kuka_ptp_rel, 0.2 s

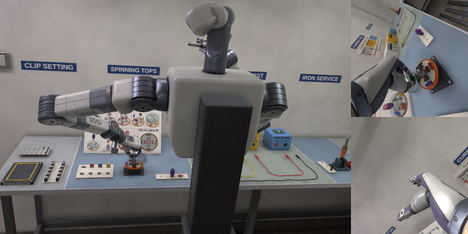R joints 51 16 -27 126 11 -66 119, 570 -32 1430, 50 86 11, 86 -51 8, 96, tips 15 -12 123, 21 106 124, 4 106 125, -13 107 122, -28 104 102. L joints 41 70 -81 108 99 -17 -82, 453 245 875, 45 -4 -89, -7 99 -8, 6, tips 15 -32 125, 15 -62 125, 6 -43 72, -10 -40 64, -22 -39 57. Torso joints 809. Base. Camera -884 260 1594, 92 -14 -35, -13 -99 8

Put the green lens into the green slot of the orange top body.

R: PTP_REL {A1 0.05, A2 -0.07, A3 -0.07, A4 0.05, A5 -0.08, A6 -0.11, A7 0.01}
L: PTP_REL {A1 -0.09, A2 0.09, A3 0.05, A4 0.06, A5 0.16, A6 0.05, A7 -0.19}
L: GRIP(0.0)
